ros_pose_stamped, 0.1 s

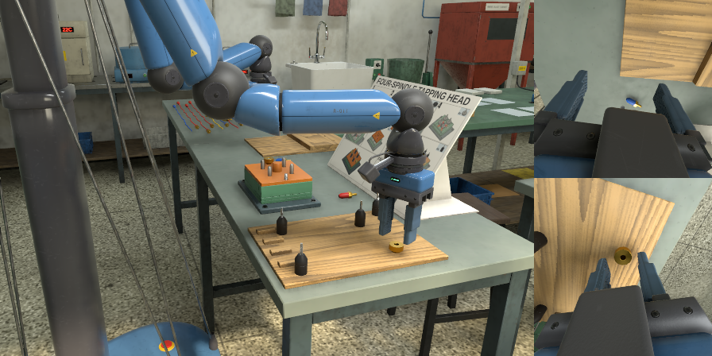R 530 -358 49, 0 0 -100, 50 -86 0, 40. L 432 361 115, 0 0 -100, 100 -2 0, 94. Base. Camera 126 -1031 415, 22 92 -33, 97 -23 0
right_pose: {position: {x: 0.5299, y: -0.3581, z: 0.0492}, orientation: {x: 0.965, y: 0.261, z: 0.000, w: 0.002}}
right_gripper: {position: 0.0403}
left_pose: {position: {x: 0.4316, y: 0.3609, z: 0.1152}, orientation: {x: -0.714, y: -0.701, z: 0.001, w: 0.001}}
left_gripper: {position: 0.0936}
base: {forward: 0.0000, left: 0.0000, turn_left: 0.000}

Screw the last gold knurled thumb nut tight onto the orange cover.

right_pose: {position: {x: 0.5309, y: -0.3575, z: 0.0384}, orientation: {x: 0.965, y: 0.260, z: 0.000, w: 0.002}}
left_pose: {position: {x: 0.4316, y: 0.3610, z: 0.1152}, orientation: {x: -0.714, y: -0.701, z: 0.001, w: 0.001}}
base: {forward: 0.0001, left: -0.0002, turn_left: 0.000}
